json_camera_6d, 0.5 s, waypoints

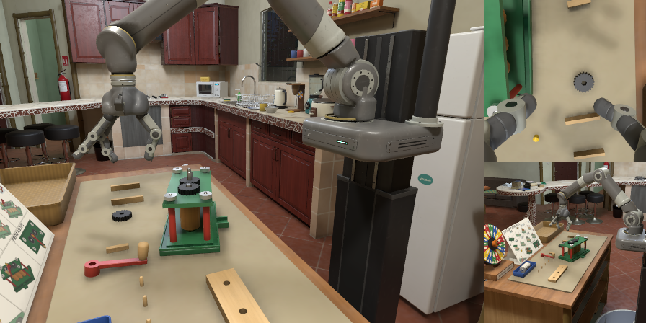R -298 -21 819, 0 96 26, -99 4 -14, 67, tips 0 -46 176, 30 123 159, 0 45 178, -30 124 157. Base. Camera 412, 0 -96 -26
{"arm": {"position": [-0.298, -0.021, 0.819], "rotation": [0.148, 0.260, -0.954, -0.989, 0.043, -0.141], "gripper": 0.067, "thumb": [0.000, -0.046, 0.176], "index": [0.030, 0.123, 0.159], "middle": [0.000, 0.045, 0.178], "ring": [-0.030, 0.124, 0.157]}, "base": [0.000, 0.000, 0.000]}

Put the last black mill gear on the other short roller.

{"arm": {"position": [-0.356, 0.049, 0.868], "rotation": [0.131, 0.258, -0.957, -0.991, 0.029, -0.128], "gripper": 0.068, "thumb": [0.000, -0.047, 0.176], "index": [0.030, 0.125, 0.157], "middle": [0.000, 0.045, 0.178], "ring": [-0.030, 0.123, 0.158]}, "base": [0.000, 0.000, 0.000]}
